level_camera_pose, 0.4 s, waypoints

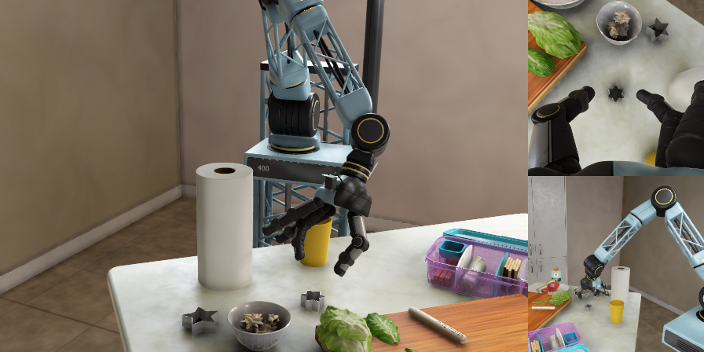R 124 549 1188, -38 82 -43, -79 -5 61, 73, tips 0 -50 176, 30 125 157, 0 47 178, -30 125 157. Camera 658, 0 30 95, 100 -1 0
R531637547462582457421495561073t500500500i500500500m500500500r500500500

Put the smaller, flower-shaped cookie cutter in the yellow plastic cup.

R531639547462582457421496561071t500502500m500498500
